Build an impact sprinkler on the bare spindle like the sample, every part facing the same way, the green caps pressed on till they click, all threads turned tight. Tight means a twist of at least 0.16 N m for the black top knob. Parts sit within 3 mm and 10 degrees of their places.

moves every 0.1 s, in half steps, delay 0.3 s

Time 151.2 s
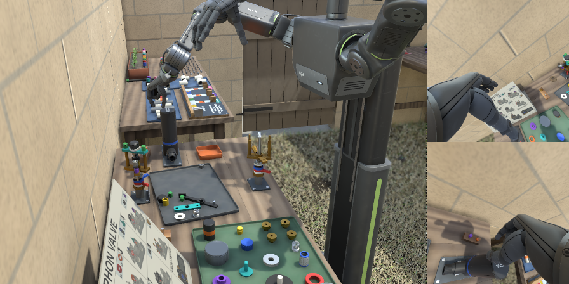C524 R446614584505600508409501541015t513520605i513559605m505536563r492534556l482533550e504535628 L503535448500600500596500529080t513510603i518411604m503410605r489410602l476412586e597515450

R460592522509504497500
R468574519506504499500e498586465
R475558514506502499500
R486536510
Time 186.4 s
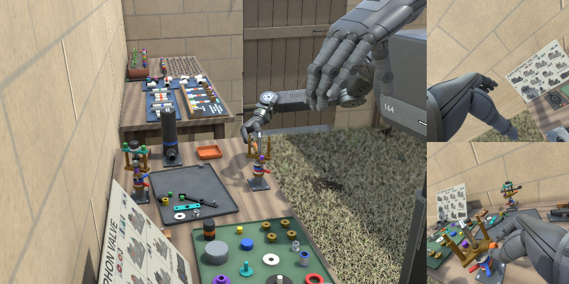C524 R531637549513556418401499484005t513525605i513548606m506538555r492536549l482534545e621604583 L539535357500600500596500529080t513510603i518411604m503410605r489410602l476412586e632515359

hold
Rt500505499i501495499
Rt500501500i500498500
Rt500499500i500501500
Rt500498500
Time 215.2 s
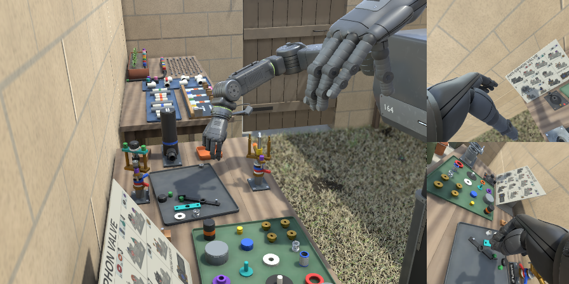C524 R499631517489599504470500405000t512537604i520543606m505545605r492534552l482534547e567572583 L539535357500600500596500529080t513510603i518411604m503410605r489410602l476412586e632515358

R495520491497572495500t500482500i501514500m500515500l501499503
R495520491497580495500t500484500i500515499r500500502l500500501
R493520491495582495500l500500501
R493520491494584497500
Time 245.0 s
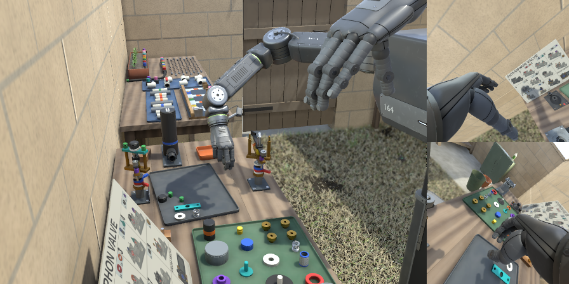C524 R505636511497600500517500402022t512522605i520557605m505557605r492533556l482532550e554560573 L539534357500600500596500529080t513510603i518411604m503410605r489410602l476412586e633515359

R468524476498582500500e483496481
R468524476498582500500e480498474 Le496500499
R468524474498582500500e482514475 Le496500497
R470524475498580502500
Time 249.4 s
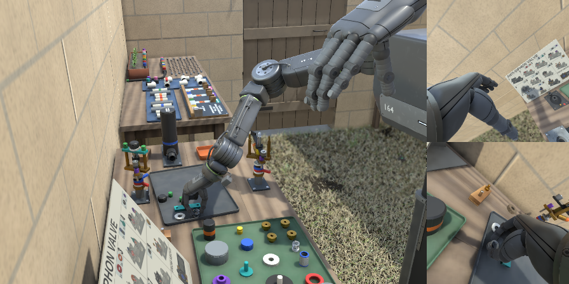C524 R483663492500600500400500497014t513525605i520552606m505552605r492533555l482533550e543581547 L539535356500600500596500529080t513510603i518411604m503410605r489410602l476412586e632515358

R510462510500492500500r500500498l500500498
R519450519500482500500r500500498l500500498e507464542
R529436529500470500500e514450561
R542420542498456500500r500500498l500500498e526436584
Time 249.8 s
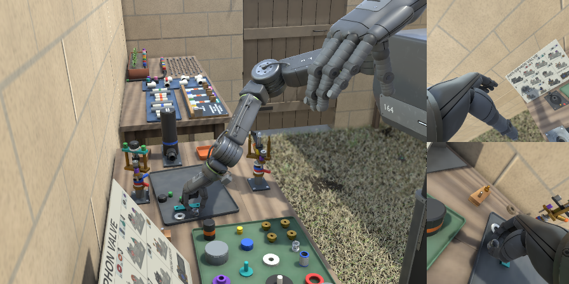C524 R483662492500600500400500496012t513527604i520552605m505552605r492533553l483533547e543580548 L539535356500600500596500529080t513510603i518411604m503410605r489410602l476412586e632515358

R556406554498444498500
R566396566498436498500
R578396578500432498500t500510497r499501498l500501499
R585402586500428500500
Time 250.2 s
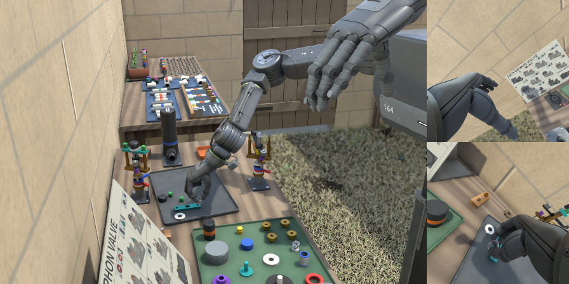C524 R487652496500600500402500482012t513527604i520552605m504552605r492533550l482533545e545573557 L539535356500600500596500529080t513510603i518411604m503410605r489410602l476412586e632515358

R592410591498426500500
R596418593498426500500
R598424594498428498500
R595432587498432498500
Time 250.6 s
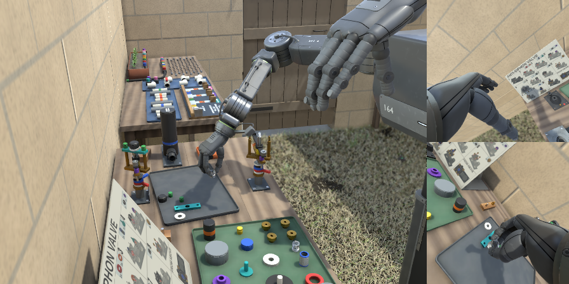C524 R498636507500600501414501448012t513527604i520552605m504552605r492534548l482534544e557561576 L539534357500600500596500529080t513510603i518411604m503410605r489410602l476412586e632515358

R588438580496436497500
R579446572496442499500
R568452564498448500500
R558460555498456500500
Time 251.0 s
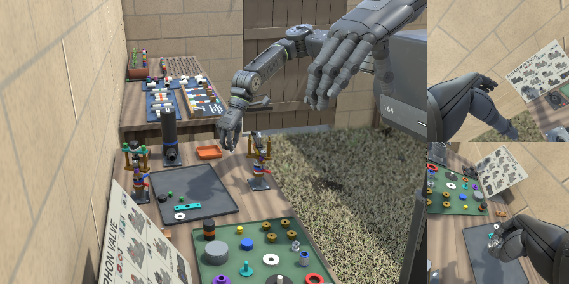C524 R513624523500600501441501419012t513527604i520552605m504552605r491534548l482534544e577559591 L539534357500600500596500529080t513510603i518411604m503410605r489410602l476412586e632515358

R547468545500464498500
R535478532500476498500
R521486518500486498500
hold
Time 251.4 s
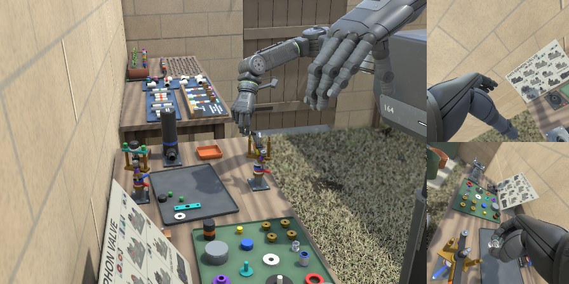C524 R525615534499600500469499405012t513527604i520552605m504552605r491534548l482534544e593562597 L539534357500600500596500529080t513510603i518411604m503410605r489410602l476412586e632515358

hold
R502498500
hold
R504500501
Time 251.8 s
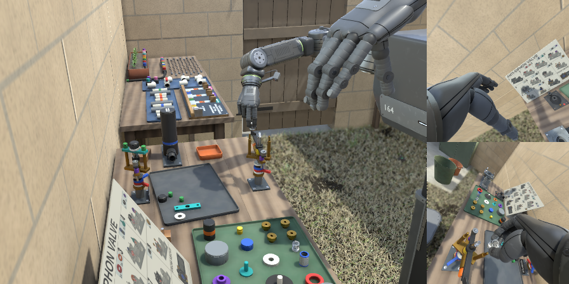C524 R528613537500600500477500403012t513527604i520552605m504552605r491534548l482534544e595562597 L539534357500600500596500529080t513510603i518411604m503410605r489410602l476412586e632515359

R512502500
R521504497500500502500
R529504497
R531506495499500504500
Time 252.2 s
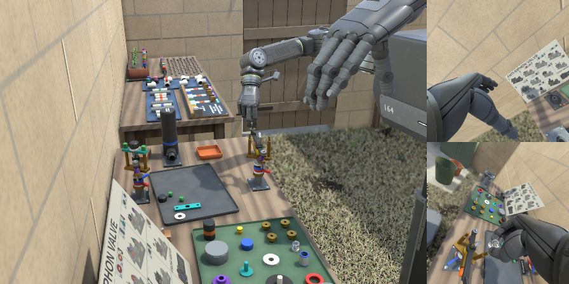C524 R529613537500600500478500403012t513527604i520552605m504552605r491534548l482534544e595562597 L539534357500600500596500529080t513510603i518411604m503410605r489410602l476412586e632515359

R527506497
R518508499
R510508500
R504510501
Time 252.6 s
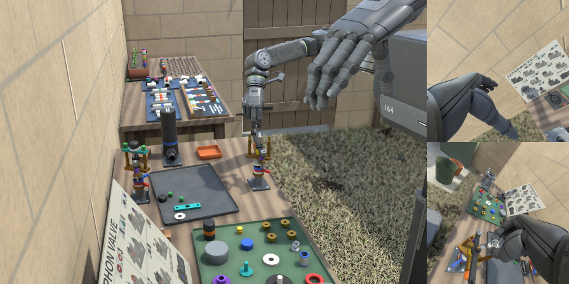C524 R533614537499600499478499403012t513527604i520552605m504552605r491534548l482534544e599563598 L539534357500600500596500529080t513510603i518411604m503410605r489410602l476412586e632515358

R502510500
R502512500
R504514501
R504516501
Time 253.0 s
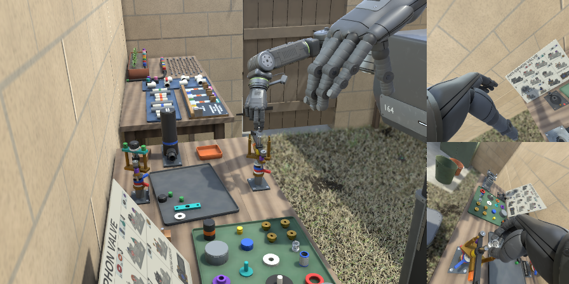C524 R534616537499600499478499403012t513527604i520552605m504552605r491534548l482534544e600563598 L539535357500600500596500529080t513510603i518411604m503410605r489410602l476412586e632515359

R502518500
R502522500e498504500
R502526498e496506499
R502530498
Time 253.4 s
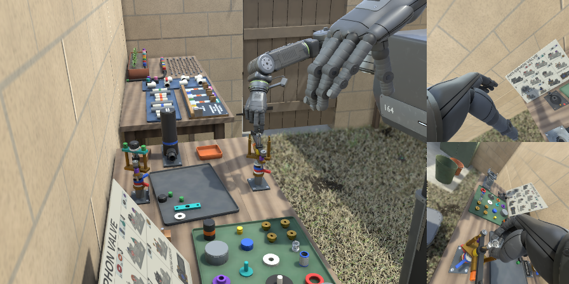C524 R534618537499600499478499403012t513527604i520552605m504552605r491534548l482534544e600563598 L539534357500600500596500529080t513510603i518411604m503410605r489410602l476412586e632515359

R502532500
R502530500
R502524500
R502516500
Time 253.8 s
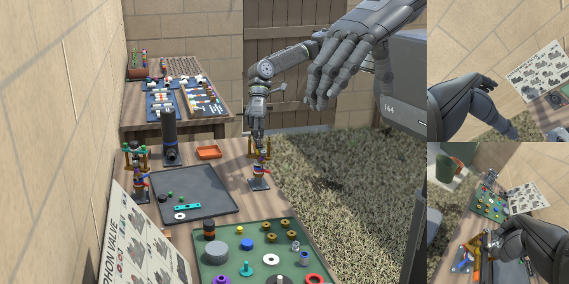C524 R534623537499600499478499403012t513527604i520552605m504552605r491534548l482534544e599564598 L539535357500600500596500529080t513510603i518411604m503410605r489410602l476412586e632515358

hold
hold
hold
Rt500507498i499495499r500501500
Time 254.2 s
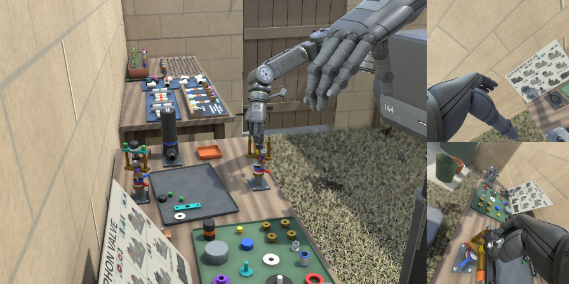C524 R534627537499600499478499403012t513527604i520552605m504552605r491534548l482534544e598564598 L539535357500600500596500529080t513510603i518411604m503410605r489410602l476412586e632515358

Rt500503500i499498500m500499500
Rt500499500i500501500m500501500r500499500
Rt500499500i500501500m500501500r500499500
Rt500498500i500502500m500502500
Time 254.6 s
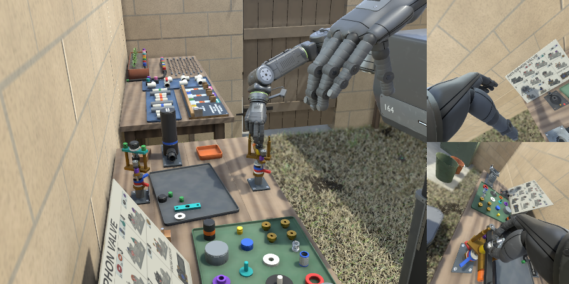C524 R534627537499600499478499403012t513527604i520552605m504552605r491534548l482534544e598564598 L539534357500600500596500529080t513510603i518411604m503410605r489410602l476412586e632515358

Rt500498500i500502500m500503500
Rt500496500i500504500m500504500
Rt500497500
hold
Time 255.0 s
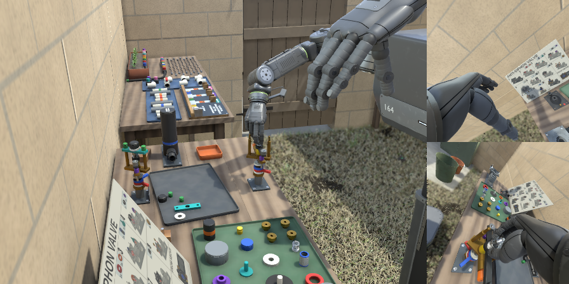C524 R534627537499600499478499403016t513525605i520554606m504554606r492534548l482534544e598564598 L539534357500600500596500529080t513510603i518411604m503410605r489410602l476412586e632515358

Rr500500502l500499503
Rt500499500r500501504
R502488500m501500500r500500504
R496478501502500500500l500500504
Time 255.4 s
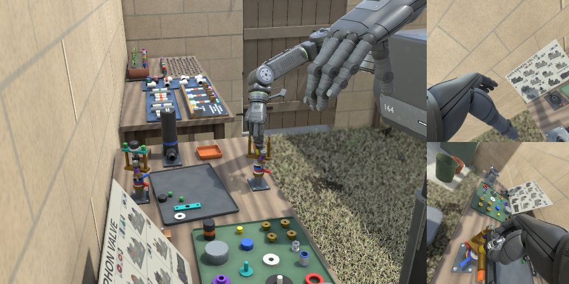C524 R534627537499600499478499403023t512522605i520557606m504557606r492534548l482534544e598564598 L539534357500600500596500529080t513510603i518411604m503410605r489410602l476412586e632515358

R475472506r500500502
R452472510r500500502
R429476514
R418484514502504500500i499500500r500500502
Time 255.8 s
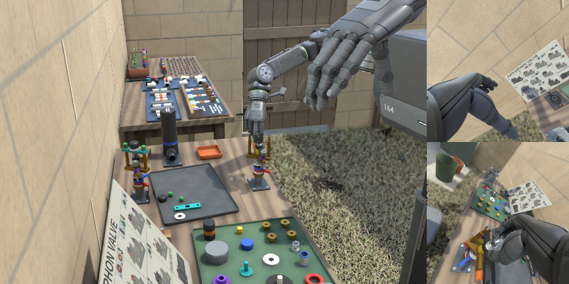C524 R533625537498600500478499403024t512521605i521557606m505557606r492534552l482533548e598564598 L539534357500600500596500529080t513510603i518411604m503410605r489410602l476412586e632515358

R427500502502526500500
R442514484502550500500
R456526470500570500500
R464530461500580500500
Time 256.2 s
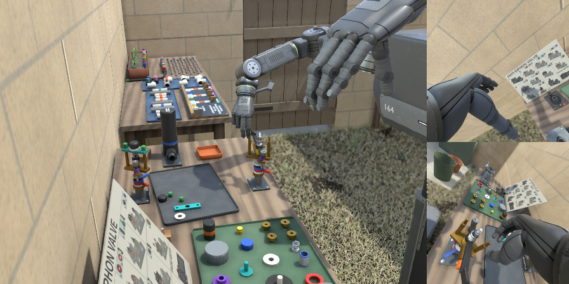C524 R522622539499600500476500403024t512521605i520557606m505557606r492534555l482533550e591562596 L539535357500600500596500529080t513510603i518411604m503410605r489410602l476412586e632515358

R468532460500582502500
R467532458500582502500
R467532456499582504500
R465532455499582504500e434496468
